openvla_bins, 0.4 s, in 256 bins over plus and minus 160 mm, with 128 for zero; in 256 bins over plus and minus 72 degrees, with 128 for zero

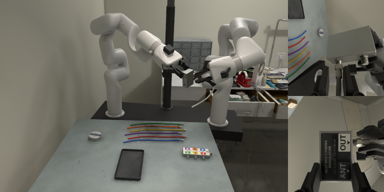R 167 -110 1035, 65 63 -43, 75 -44 49, 44. L 247 -83 1064, -93 35 8, -36 -90 -26, 20. Camera 665, 0 -92 -38

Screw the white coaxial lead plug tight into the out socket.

128 128 128 128 128 128 98 127 130 130 180 98 161 57
